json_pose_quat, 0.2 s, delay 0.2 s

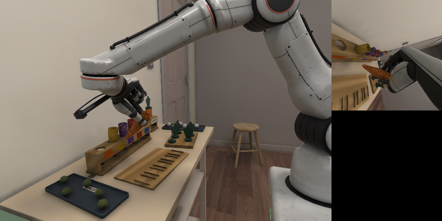R 620 51 947, -20 -63 -75, 72 -62 32, 32, tips 21 38 177, 33 91 179, 9 92 178, -15 61 79, -31 59 72. Base. Camera 227 621 1103, 44 -88 -19, -90 -44 -4
{"arm": {"position": [0.620, 0.051, 0.947], "rotation": [0.272, 0.872, 0.342, -0.221], "gripper": 0.032, "thumb": [0.021, 0.038, 0.177], "index": [0.033, 0.091, 0.179], "middle": [0.009, 0.092, 0.178], "ring": [-0.015, 0.061, 0.079], "little": [-0.031, 0.059, 0.072]}, "base": [0.000, 0.000, 0.000]}

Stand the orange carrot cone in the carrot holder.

{"arm": {"position": [0.659, 0.081, 0.953], "rotation": [0.342, 0.787, 0.423, -0.291], "gripper": 0.018, "thumb": [0.023, 0.058, 0.171], "index": [0.032, 0.080, 0.176], "middle": [0.009, 0.084, 0.175], "ring": [-0.015, 0.062, 0.079]}}
